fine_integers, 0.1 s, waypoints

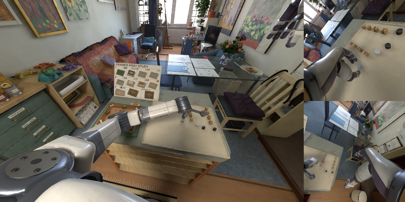R 591 -160 543, 0 0 -100, 100 0 0, 96, tips 15 -12 123, 21 106 124, 4 106 125, -13 107 122, -28 104 102. L 620 24 61, 0 -1 -100, -100 10 0, 33, tips 15 -23 124, 24 -71 126, 6 -71 125, -10 -40 66, -22 -39 59. Base. Head 25 41. Camera 126 36 599, 68 32 -66, 42 -91 0
59078,-16041,54320,22217,22211,-1,9600,1495,-1203,12307,2111,10564,12424,395,10632,12533,-1254,10667,12163,-2812,10436,10223,62028,2405,6138,21053,-23227,28,3283,1477,-2310,12398,2353,-7081,12557,628,-7105,12535,-1022,-3967,6624,-2154,-3907,5923,0,0,0,4332,7201

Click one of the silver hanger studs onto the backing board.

59043,-16048,54288,22224,22211,12,9600,1492,-1200,12307,2112,10562,12425,393,10631,12533,-1256,10666,12164,-2813,10435,10224,61993,2476,5703,21054,-23249,19,3223,1481,-2299,12398,2351,-7024,12554,626,-7109,12532,-1027,-3959,6624,-2129,-3908,5924,-1,7,-5,4300,7177
